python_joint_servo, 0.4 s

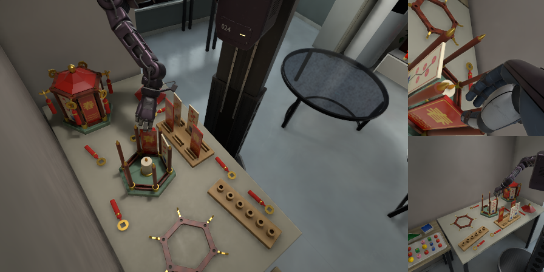R joints 70 49 -115 118 13 -51 69, 431 -127 218, 10 -14 -99, 85 53 1, 13, tips 13 27 105, 20 52 106, 5 53 106, -8 34 55, -18 33 50. Torso joints 883. Base. Camera 841 282 910, -57 -25 -78, -54 84 12
arm.servo_j([1.221, 0.862, -2.000, 2.056, 0.223, -0.893, 1.203])
arm.gripper.move(0.013)
arm.move_thumb(0.013, 0.027, 0.105)
arm.move_index(0.020, 0.052, 0.106)
arm.move_middle(0.005, 0.053, 0.106)
arm.move_ring(-0.008, 0.034, 0.055)
arm.move_little(-0.018, 0.033, 0.050)
torso.move(0.883)
base.move(0.000, 0.000, 0.000)

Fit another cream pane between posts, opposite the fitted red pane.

arm.servo_j([1.265, 0.804, -1.944, 2.015, 0.343, -0.995, 1.236])
arm.gripper.move(0.022)
arm.move_thumb(0.013, 0.022, 0.105)
arm.move_index(0.020, 0.057, 0.106)
arm.move_middle(0.005, 0.057, 0.106)
